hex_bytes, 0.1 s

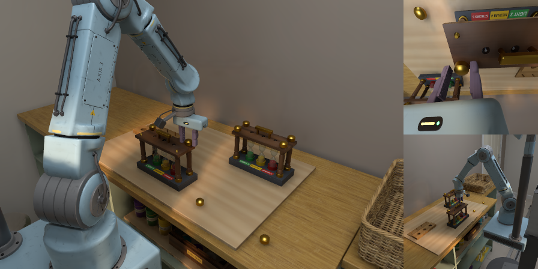R -60 447 851, -1 100 -1, -85 0 53, 36. Base. Camera 614, 0 45 89, 100 1 0

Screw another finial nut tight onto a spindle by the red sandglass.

82D8047F88007E95487FA800800800
